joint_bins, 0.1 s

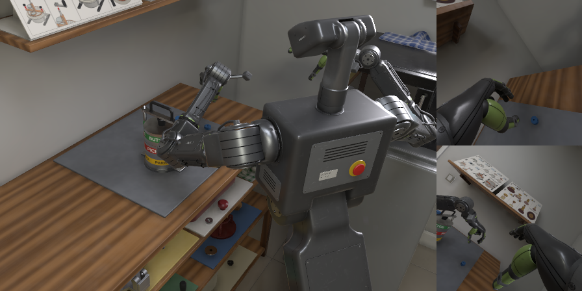R joints 27 56 3 125 87 -52 -6, 461 -204 343, 50 50 -71, 50 50 71, 96, tips 15 -13 123, 21 105 124, 4 106 125, -13 107 121, -27 101 104. L joints 55 18 -44 97 21 -78 34, 614 55 190, 31 -6 -95, -92 22 -31, 38, tips 15 -20 124, 24 -73 125, 6 -74 125, -10 -40 66, -21 -39 60. Torso joints 441. Base. Camera -716 611 933, 76 -33 -56, -37 -93 5

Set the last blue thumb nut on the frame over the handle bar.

128 128 128 128 128 128 128 255 128 128 128 128 128 128 128 128 128 128 128 128 128 128 128 131 121 127 111 125 125 132 101 128 128 128 128 128 128 128 128 128 128 128 128 128 128 128 128 128 128 128
